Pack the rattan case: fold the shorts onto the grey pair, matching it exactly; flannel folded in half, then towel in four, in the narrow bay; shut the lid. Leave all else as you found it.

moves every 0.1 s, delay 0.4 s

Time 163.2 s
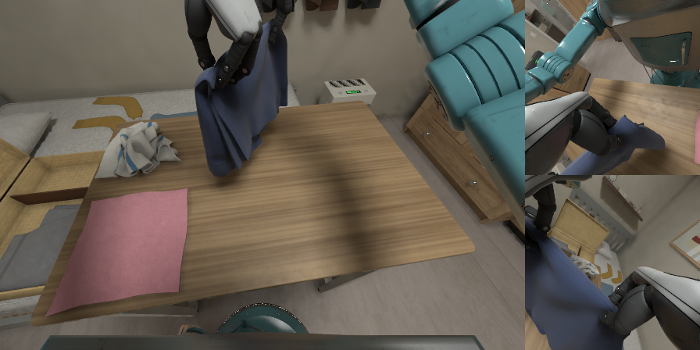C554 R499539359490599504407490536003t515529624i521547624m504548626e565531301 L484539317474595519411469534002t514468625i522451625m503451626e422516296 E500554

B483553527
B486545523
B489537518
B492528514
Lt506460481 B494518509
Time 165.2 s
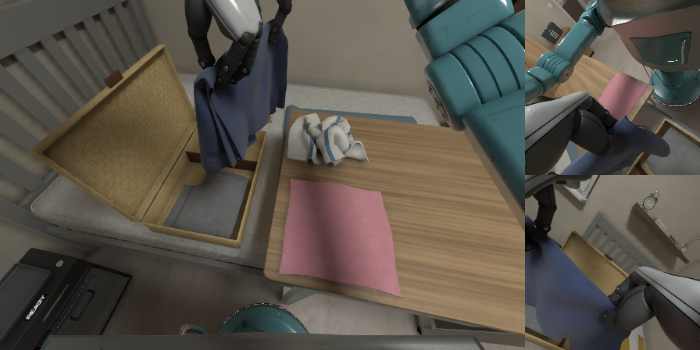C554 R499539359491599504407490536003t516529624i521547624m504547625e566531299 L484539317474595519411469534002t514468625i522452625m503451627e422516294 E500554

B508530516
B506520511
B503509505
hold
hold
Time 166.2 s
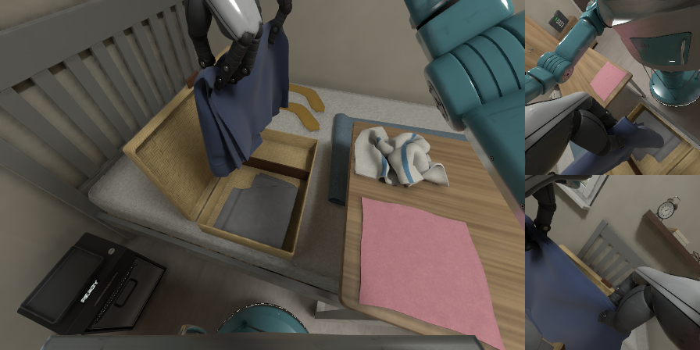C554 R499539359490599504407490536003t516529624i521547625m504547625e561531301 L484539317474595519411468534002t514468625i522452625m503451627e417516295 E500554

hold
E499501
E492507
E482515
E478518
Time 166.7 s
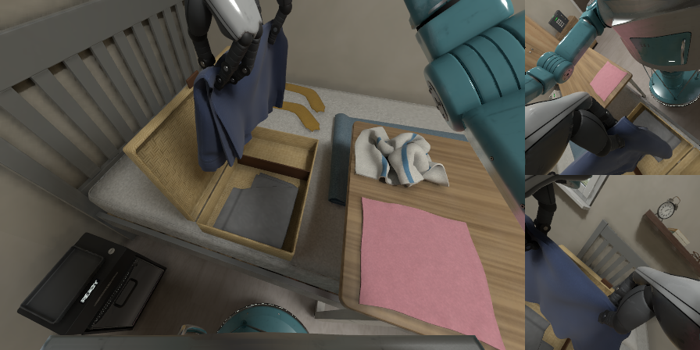C554 R499539359490599504407490536003t516529624i521547625m504547625e561531301 L484539317474595519411468534002t514468625i522452625m503451627e418516294 E500554

hold
hold
hold
hold
hold
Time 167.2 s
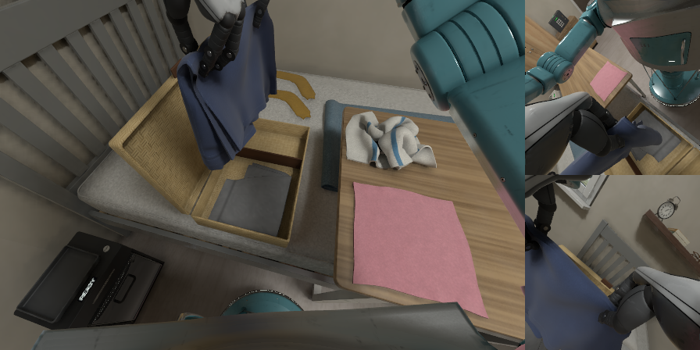C558 R491538359490599503405490529003t516529624i521547625m504547625e556530306 L478538317473595517409469528002t514468625i522452625m503451627e413515290 E496557

hold
hold
hold
hold
hold
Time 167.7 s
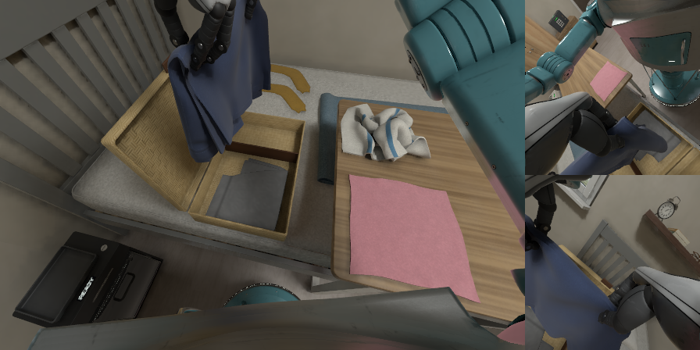C558 R488538359490599503404490528003t516529624i521547625m504547625e555530307 L476538317472595517409468527002t514468625i522452625m503451627e412515288 E495558

hold
hold
hold
hold
hold
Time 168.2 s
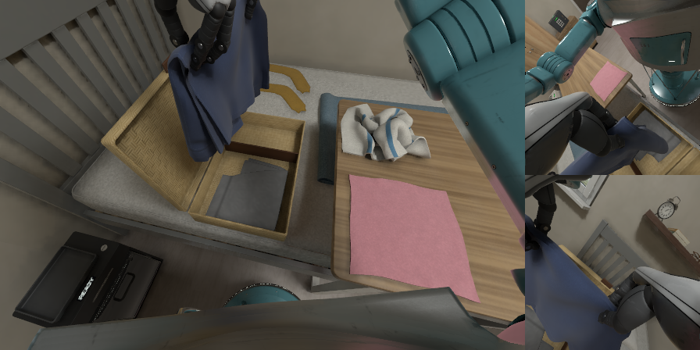C558 R488538359490599503404490528003t516529624i521547625m504547625e555530307 L476538317472595517409468527002t514468625i522452625m503451627e412515288 E495558

hold
hold
hold
hold
hold
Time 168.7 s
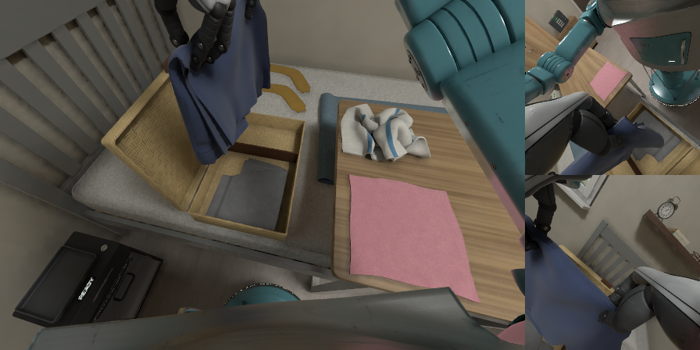C558 R488538359490599503404490528003t516529624i521547625m504547625e555530307 L476538317472595517409468527002t514468625i522452625m503451627e412515288 E495558

hold
hold
hold
hold
hold
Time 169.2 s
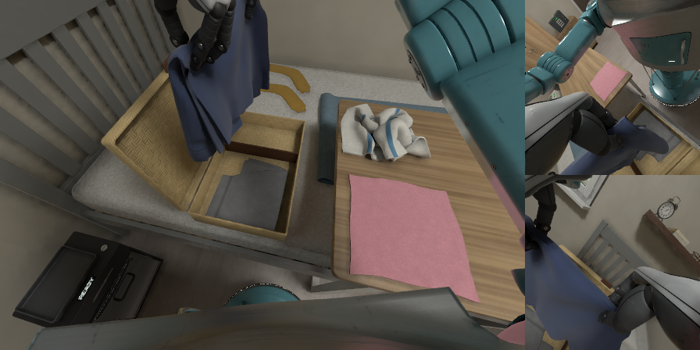C558 R488538359490599503404490528003t516529624i521547625m504547625e555530307 L476538317472595517409468527002t514468625i522452625m503451627e412515288 E495558

hold
hold
hold
hold
hold
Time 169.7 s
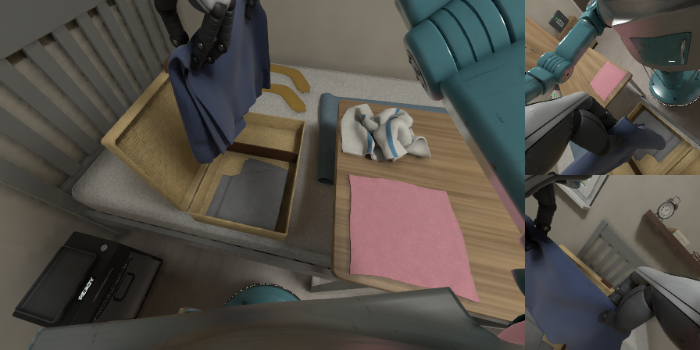C558 R488538359490599503404490528003t516529624i521547625m504547625e555530307 L476538317472595517409468527002t514468625i522452625m503451627e412515288 E495558

hold
hold
hold
hold
hold
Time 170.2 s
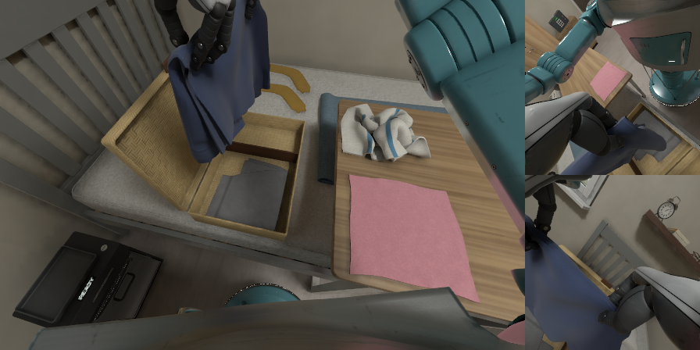C558 R488538359490599503404490528003t516529624i521547625m504547625e555530307 L476538317472595517409468527002t514468625i522452625m503451627e412515288 E495558

hold
hold
hold
hold
hold
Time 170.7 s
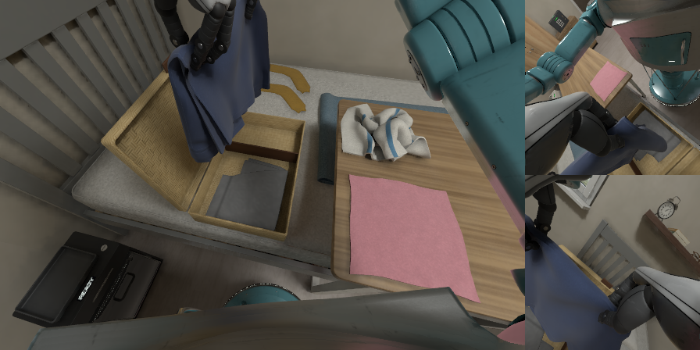C558 R488538359490599503404490528003t516529624i521547625m504547625e555530307 L476538317472595517409468527002t514468625i522452625m503451627e412515288 E495558

hold
hold
hold
hold
hold
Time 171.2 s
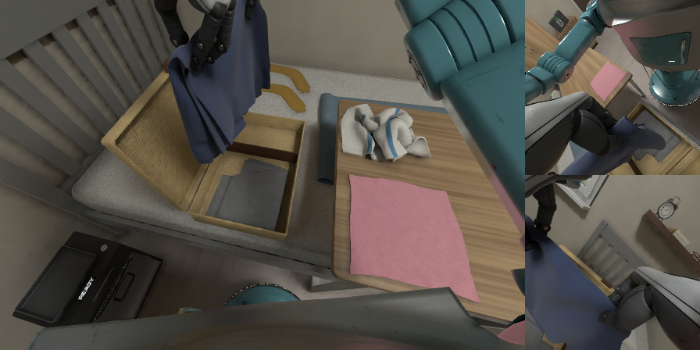C558 R488538359490599503404490528003t516529624i521547625m504547625e555530307 L476538317472595517409468527002t514468625i522452625m503451627e412515288 E495558

hold
hold
R502500500 L501500500 B500499502
R504500500500501500500 L503500500500501500500 B500498504
R507500500500502500500 L505500500500502500500 B501498507
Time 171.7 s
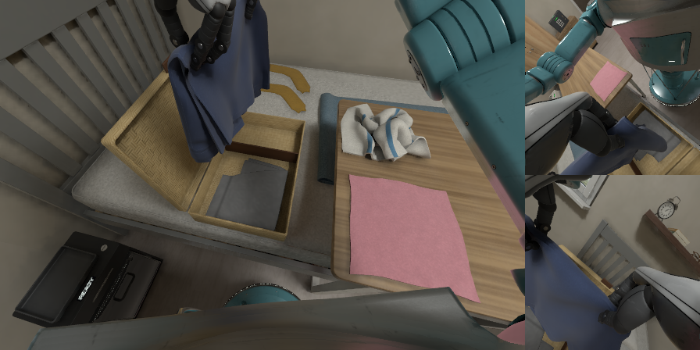C558 R488538359490599503404490528003t516529624i521547625m504547625e555530307 L476538317472595517409468527002t514468625i522452625m503451627e412515288 E495558

R510499499500502500500 L506499500500502500500 B501497510
R511500499500503500500 L506499501500502500500 B501496513
R513500499500503500500 L508499500500503500500 B501496516
R516500499500503500500 L510500500500504500500 B502495518
R516499498500504500500 L510500500500504500500 B502495520
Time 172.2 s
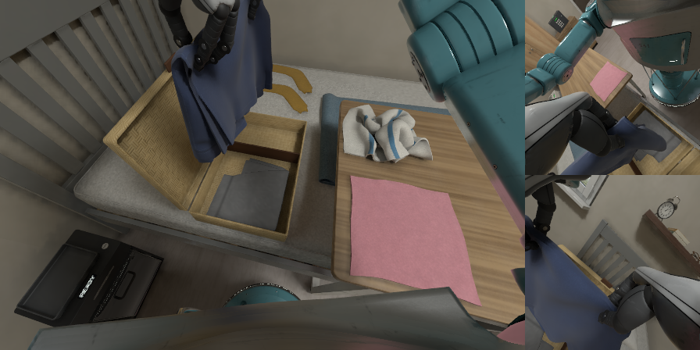C558 R490538359490599504405490529003t516529624i521547625m504547625e557530307 L478538317473595517409469528002t514468625i522452625m503451627e414515289 E495558

R518500498499504500500 L512500500500504500500 B502494521
R519500497499504500500 L512499500501504500500 B502494522
R519499497500505500500 L512499500501505500500 B503494522
R519499497500505500500 L512500500500505500500 B503494522
R518500497500505500500 L512500499500504500500 B502494522
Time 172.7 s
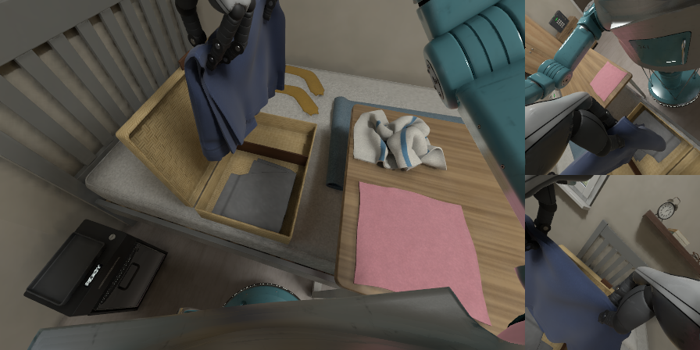C558 R498538358490599504407489535003t516529624i521547625m504547625e564533306 L482538317474595519411469534002t514468625i522452625m503451627e418514290 E495558

R518500496500504500500 L512500499500504500500 B502494522
R517499496500504500500 L511499498500504500500 B502494521
R516500497500504500500 L510500499500504500500 B502495519
R514500497500503500500 L510500499500504500500 B502496516
R511499496500502500500 L508499499500503500500 B501496514
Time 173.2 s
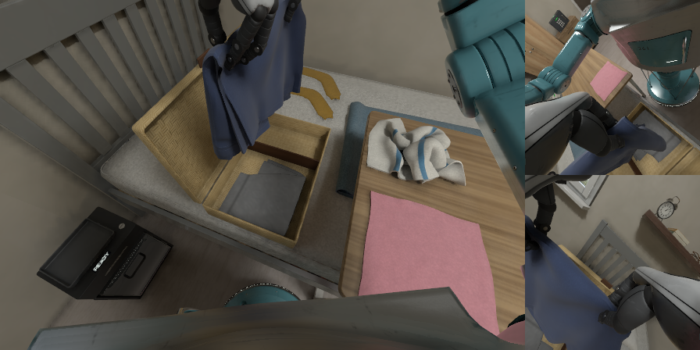C558 R507538357490599505410489543003t516529624i521547625m504547625e573536305 L489538317475595521414469541002t514468625i522452625m503451627e424514292 E495558

R510499497499502500500 L506499499501502500500 B501496512
R508499498499502500500 L505499499501501500500 B501497510
R505500499 L503500499500501500500 B501498506
R502500499500501499500 L501500500 B500499503
hold
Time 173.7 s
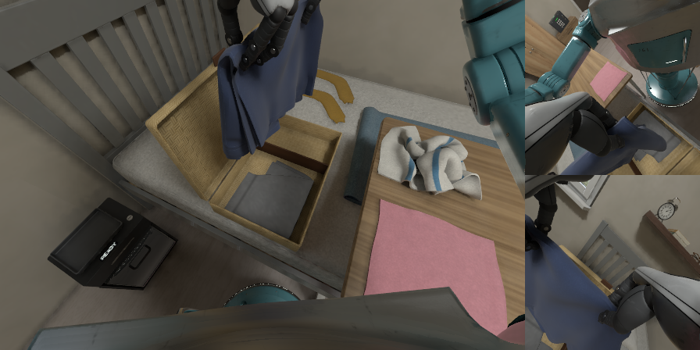C558 R515538355491599506413489548003t516529624i521547625m504547625e580539304 L494538316477595522417469547002t514468625i522452625m503451627e429514293 E495558

hold
hold
hold
hold
hold
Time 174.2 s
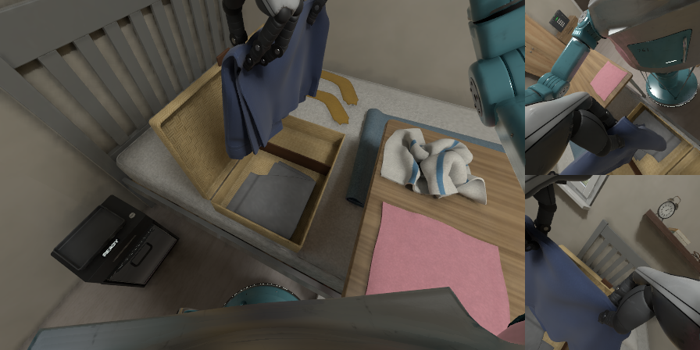C558 R517538355491599505414490550003t516529624i521547625m504547625e581539304 L495538316477595523418469548002t514468625i522452625m503451627e430514293 E495558

R500500500 L500500500
R499504500 L499503500501500500500
R498508501 L498508500502500501500
R497513502501500500500 L497513501502500501500
R496517503502499501500 L497518501503500501500
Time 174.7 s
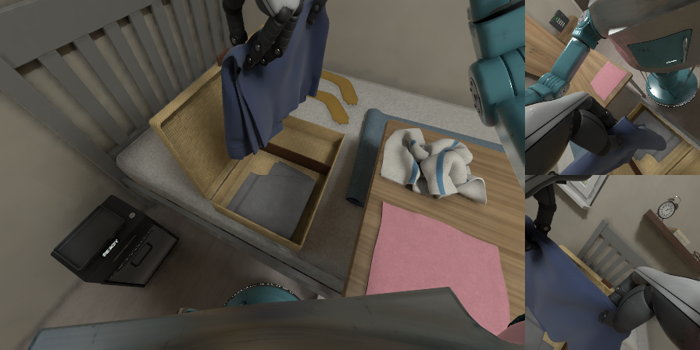C558 R517538355491599505414490550003t516529624i521547625m504547625e581539304 L495538316477595523418469548002t514468625i522452625m503451627e430514293 E495558

R495522503 L496522502504501502500
R494524503502499501500 L496524502505501502500
R494525503 L495525502505500502500
R493525504502499500500 L495525502505500502500
R493526504502499500500 L495525502505501502500
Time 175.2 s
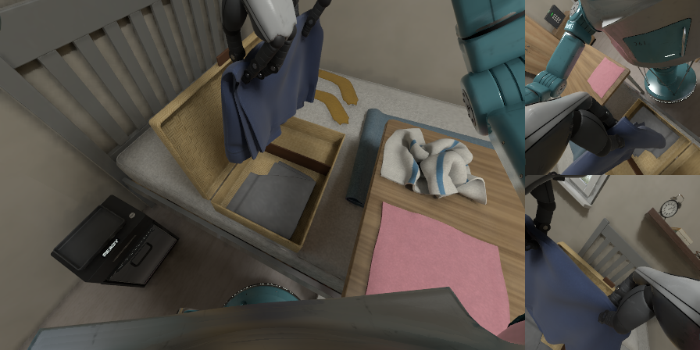C558 R515544355491599507414489549003t516529624i521547625m504547625e582542304 L493544317476593527418465546002t514468625i522452625m503451627e428517293 E495558

R493526503502499501500 L495526502505501502500e491509500
R494526503502499501500 L495526501504501502500e490508499
R495526503502499501500 L495525502504500502500
R494525503 L495525502505500502500
R494526503502500500500 L495526502505501502500
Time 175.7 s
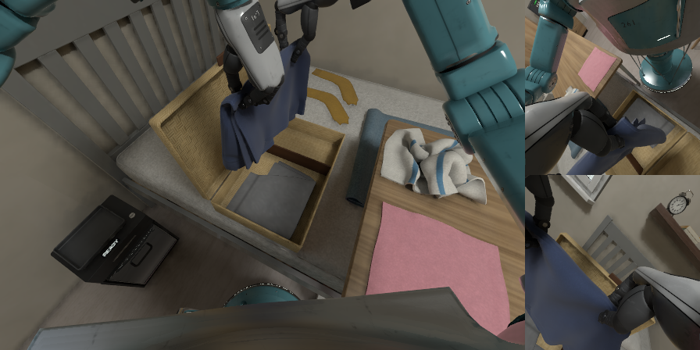C558 R512557357490599510413486548003t516529624i521547625m504547625e582551303 L491558319473590535421458544002t514469625i522452625m503451627e423523294 E495558

R494526503502499501500 L494526502505501502500
R494526504502499501500 L495526502504500501500
R494525504 L495526502503500501500
R494526503 L494525503502500501500
R494526503 L494525503501500502500
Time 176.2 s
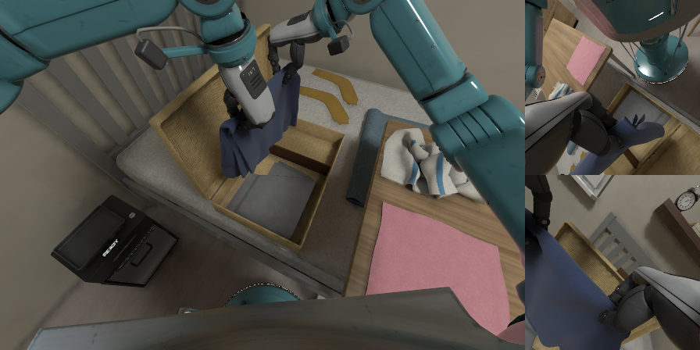C558 R508571359489599513413484546003t517529624i521547625m504547625e582559301 L488571320470585542423452542002t514469625i522452625m503451627e419528294 E495558

R494526503 L495525502501500502500
R494526503 L495526502501500502500
R494526503 L494526503e496509499
R494525503 L494526503501500501500
R494525503 L494524503502500502500
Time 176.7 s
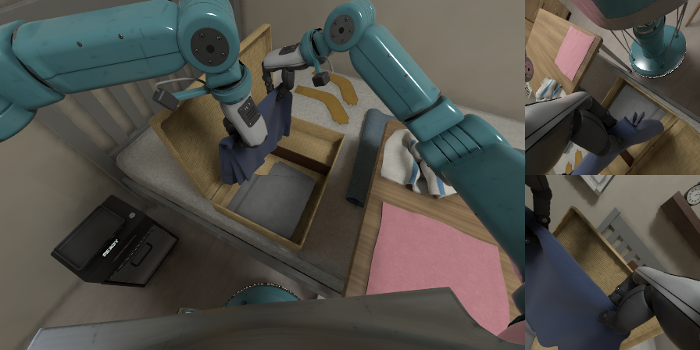C558 R505585361488598514413483546003t517529624i521547625m504547625e581567299 L485585322467583546424448540002t514469625i522452625m503451627e416536294 E495558

R495523503 L495522502
R496520502 L495520502501500501500i496524487
R497515502 L496515502
R497510501 L498510501501500501500
L499505500i496524486
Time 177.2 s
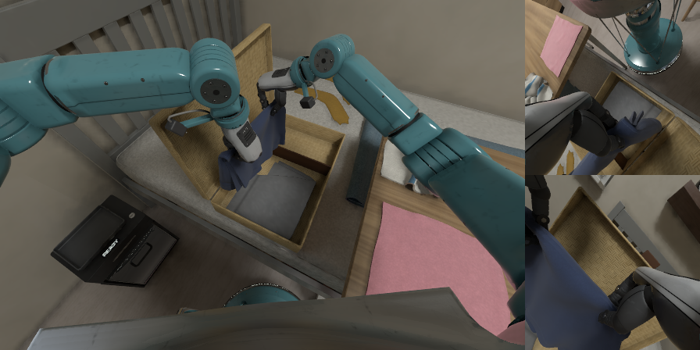C558 R502598363488598514413483546003t517529624i521547625m504547625e578572297 L482598323465581547426445539002t514469625i522452625m503451627e415541293 E495558

R500501500
hold
R500500500
hold
hold
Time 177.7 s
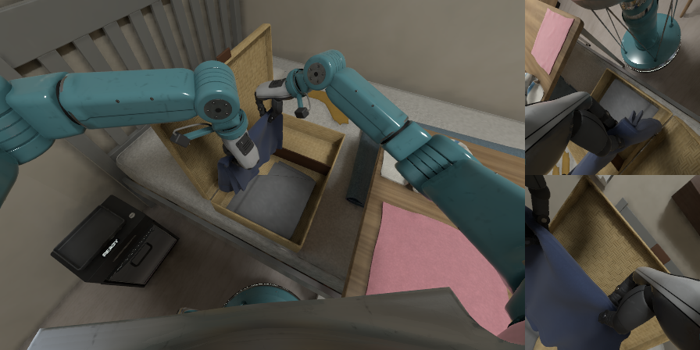C558 R501604363488598514413483546003t517529624i521547625m504547625e576575296 L480604324464580548427444538002t513469625i521452625m503451627e414545293 E495558

E495502
E482505
E470508
E471508
hold
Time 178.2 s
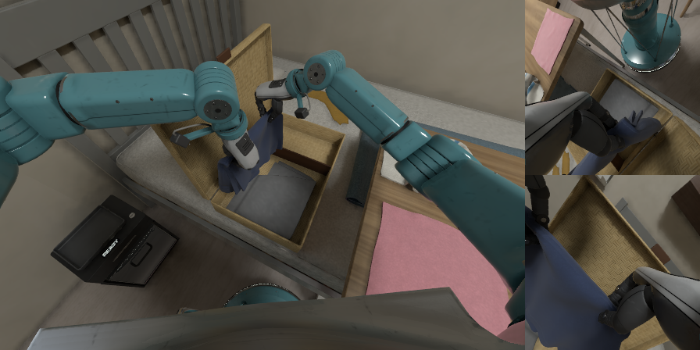C558 R501604363488598514413483546003t517529624i521547625m504547625e576575296 L480604324464580548426444538002t514469625i522452625m503451627e414545293 E495558

hold
hold
hold
hold
hold
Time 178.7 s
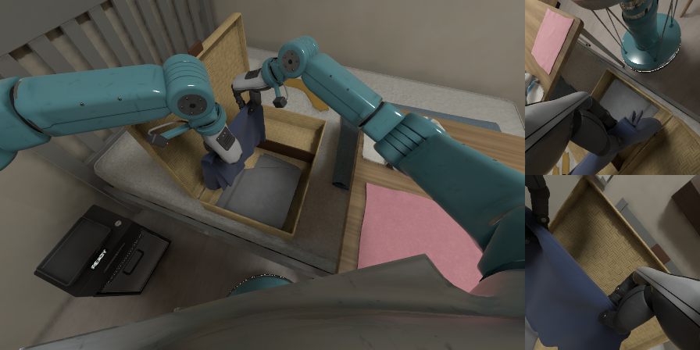C560 R485603363486598512408483535003t517529624i521547625m504547625e567574305 L469604322458580543422444529002t514469625i522452625m503451627e408544283 E488560

hold
Re505491504
Re510482507
Re512477509
Re511476509
Re509476508
Re507475508
Re506475507
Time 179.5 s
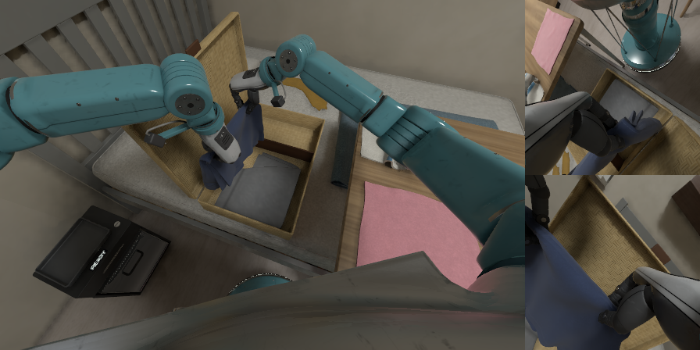C560 R484604363486598512408483534003t517529624i521547625m504547625e569571307 L469604321458580543422444529002t514469625i522452625m503451627e407544282 E488560

Re504475506
Re502475506
Re501480504
hold
hold
